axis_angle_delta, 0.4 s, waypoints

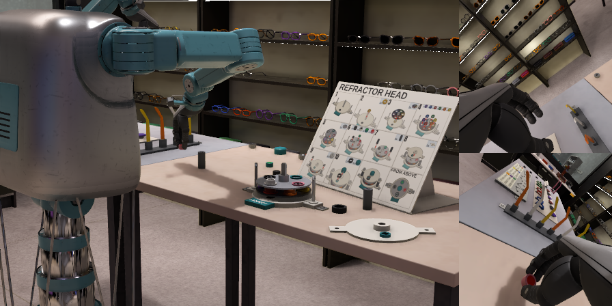R 462 77 932, 0 1 -100, 39 92 1, 15, tips 15 31 124, 24 62 125, 7 62 125. L 550 347 1195, 0 0 -100, -98 -18 0, 36, tips 15 -21 125, 24 -72 125, 6 -73 125. Base. Camera -881 -1486 1340, 69 70 -21, 71 -70 0

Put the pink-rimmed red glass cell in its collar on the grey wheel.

right position: -1.5 -14.2 2.5; rotation: -0.04 0.03 -1.00 8.1; gripper: 0.1; thumb: 0.1 1.0 -0.2; index: -0.1 -0.5 -0.2; middle: 0.0 -0.4 -0.1
left position: 0.0 0.0 0.0; gripper: 3.6; thumb: 0.0 0.0 0.0; index: 0.0 0.0 0.0; middle: 0.0 0.1 0.0
base: 0.0 0.0 0.0
